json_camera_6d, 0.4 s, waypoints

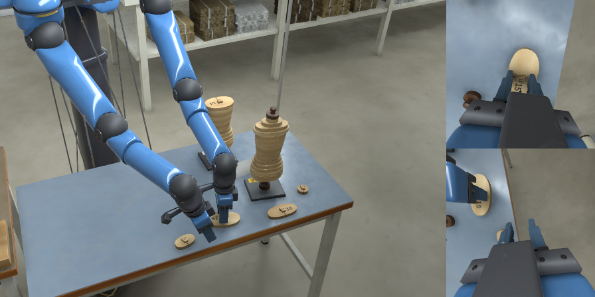R -45 256 1397, 28 67 69, 40 57 -72, 34. L -1 227 1561, -3 79 62, 13 62 -78, 34. Base. Camera 1166, 3 -79 -62
{"right": {"position": [-0.045, 0.256, 1.397], "rotation": [0.870, -0.481, 0.108, 0.404, 0.570, -0.716], "gripper": 0.034}, "left": {"position": [-0.001, 0.227, 1.561], "rotation": [0.992, -0.056, 0.115, 0.125, 0.616, -0.778], "gripper": 0.034}, "base": [0.000, 0.000, 0.000]}

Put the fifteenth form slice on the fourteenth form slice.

{"right": {"position": [-0.045, 0.256, 1.397], "rotation": [0.870, -0.481, 0.108, 0.404, 0.570, -0.716], "gripper": 0.034}, "left": {"position": [-0.001, 0.229, 1.562], "rotation": [0.992, -0.059, 0.113, 0.125, 0.615, -0.778], "gripper": 0.000}, "base": [0.000, 0.000, 0.000]}
